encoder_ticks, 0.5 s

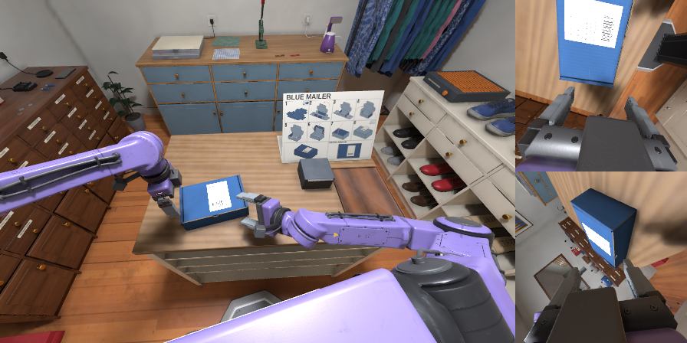R joints 20 64 121 144 -9 44 -27, 397 -55 997, 65 62 -44, -57 3 -82, 80. L joints 110 42 66 108 -52 -91 -3, 473 143 1029, 0 0 -100, -100 3 0, 94. Torso joints 828. Base. Head -16 52. Camera 122 -22 1537, 59 -17 -79, -27 -96 0
2272,2771,3420,3684,1947,2549,1739,80,3297,2523,2804,3279,1456,1015,2014,94,828,0,0,2048,1869,2639

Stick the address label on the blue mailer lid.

2273,2769,3419,3683,1945,2552,1738,80,3313,2575,2799,3289,1468,992,1981,94,828,0,0,2048,1870,2639
